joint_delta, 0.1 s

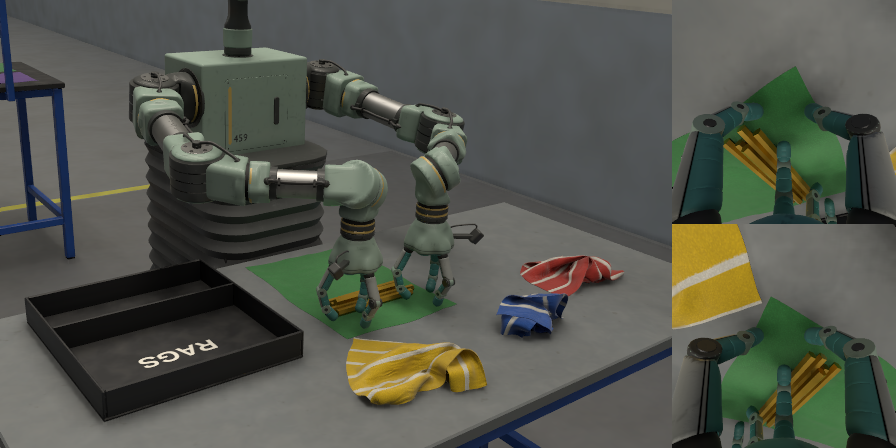R joints 82 19 -85 72 -133 109 19, 590 -109 24, 0 0 -100, -100 4 0, 52, tips 0 -34 147, 30 17 146, -29 17 147. L joints 82 13 -86 66 -132 108 16, 596 65 22, 0 0 -100, 100 -4 0, 53, tips 0 35 147, 30 -17 147, -30 -17 146. Torso joints 345. Base. Camera 1557 -945 655, -73 59 -34, 62 78 4

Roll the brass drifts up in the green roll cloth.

R496498500497499496501501t500500500i500500501m500500501 L496501500500498494501501t500501499i500500500m499500500 B500500500
